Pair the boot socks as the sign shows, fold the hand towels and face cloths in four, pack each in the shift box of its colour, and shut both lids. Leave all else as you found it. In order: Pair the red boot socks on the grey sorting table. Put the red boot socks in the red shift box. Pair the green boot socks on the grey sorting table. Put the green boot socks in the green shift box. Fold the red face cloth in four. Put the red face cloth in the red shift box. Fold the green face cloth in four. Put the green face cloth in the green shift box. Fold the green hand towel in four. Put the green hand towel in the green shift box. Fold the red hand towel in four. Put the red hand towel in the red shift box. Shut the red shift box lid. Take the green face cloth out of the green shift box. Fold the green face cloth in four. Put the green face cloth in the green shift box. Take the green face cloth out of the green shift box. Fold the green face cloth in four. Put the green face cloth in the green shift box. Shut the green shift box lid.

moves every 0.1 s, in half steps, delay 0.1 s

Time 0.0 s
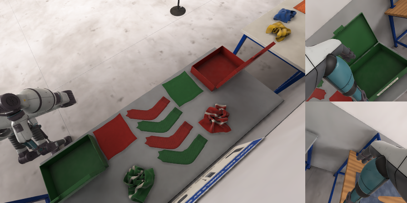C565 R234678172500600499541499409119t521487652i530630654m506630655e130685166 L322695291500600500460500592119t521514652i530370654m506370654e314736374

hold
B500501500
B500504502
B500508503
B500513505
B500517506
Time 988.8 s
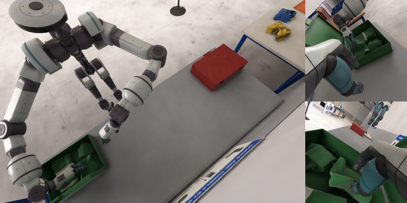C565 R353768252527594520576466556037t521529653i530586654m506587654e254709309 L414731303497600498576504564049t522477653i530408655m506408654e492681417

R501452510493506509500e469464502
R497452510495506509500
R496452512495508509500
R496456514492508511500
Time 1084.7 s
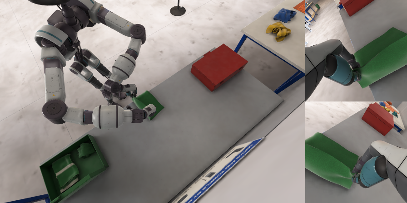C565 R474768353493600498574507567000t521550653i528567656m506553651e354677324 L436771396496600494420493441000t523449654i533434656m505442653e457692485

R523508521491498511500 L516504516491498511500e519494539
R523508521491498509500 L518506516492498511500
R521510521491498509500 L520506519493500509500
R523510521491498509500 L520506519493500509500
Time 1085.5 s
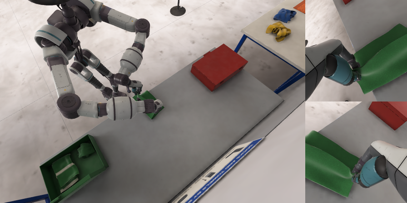C565 R483771361480597486570524567000t521550653i528567656m506554651e373675332 L444774403483597482423476441000t523449654i533434656m505442653e464694503

R522514519493500505500 L518508516495500507500
R522512519496500503500 L520510517e509498527
R522512519497500504500 L520512519498500502500
R520512519498500502500e532498518 L518510516497500504500
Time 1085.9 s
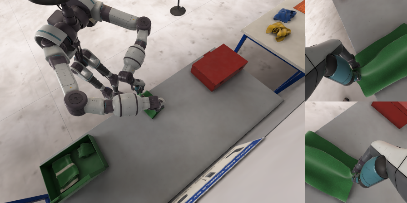C565 R488774366476596483569529566000t521550653i528567656m506554651e381676336 L448776407479596480424471442000t523449654i533434656m505442653e465695509

R518514516498500502500 L516510516
R516510514496500501500 L516508514498500502500
R511510511 L511508511498500502500
R507506507 L507506507
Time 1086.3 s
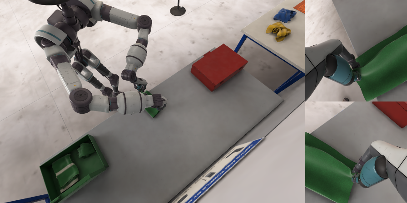C565 R491777368475595481569531565000t521550653i528567656m506554651e386676339 L451778410477595478425469442000t523449654i533434656m505442653e466696514

R504502503
hold
L500500500
hold
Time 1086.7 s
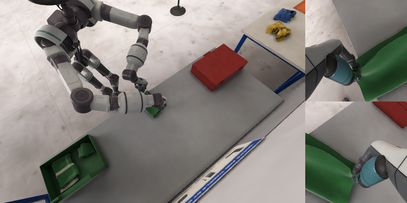C565 R491777369475595481569531565000t521550653i528567656m506554651e386677340 L451778410477595478425469442000t523449654i533434656m505442653e466696514

hold
R502502502502500498500 L502502502502500498500
R503504504504500497500 L503504504504500497500
R503508504505500495500 L503504504505500495500
R505508507507500493500 L503504506505500491500
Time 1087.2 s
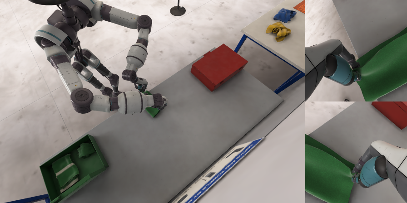C565 R492778370477596483570528566000t521550653i528567656m506554651e385678339 L452779411480596481424472441000t523449654i533434656m505442653e466696514

R505510509507500491500 L503506508507500491500
R505508509507500491500 L505508509507500491500
R505508507507500493500 L505506507507500491500
R505508507507500495500 L503506504507500493500
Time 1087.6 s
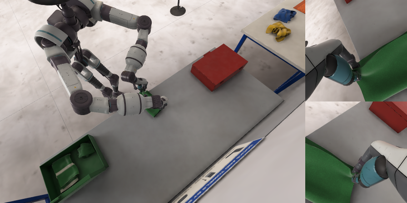C565 R494779372483598488571520567000t521550653i528567656m506554651e383681338 L453781413486598485422480440000t523449654i533434656m505442653e466695511

R503506506507500495500 L503504504505500495500
R503504504505500495500 L503504504503500496500
hold
hold
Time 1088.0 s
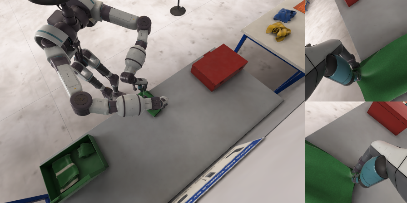C565 R494780373486599492572516568000t521550653i528567656m506554651e382683338 L454781414489599488422484440000t523449654i533434656m505442653e465695510

hold
R500500500
Rt504530487i500474489 Lt502468486i495523490m501507496
R502500500502500498500t503517492i501486494m500505501 L500500502503500496500t501481491i496512494m501497499
R504498503503500496500t501493499i501508499m500523504 L502498502503502494500t499507499i497490499m500483502
R504500503503500494500t500477500i499521499m499532504 L504498503503502494500t498524500i498481499m500469502
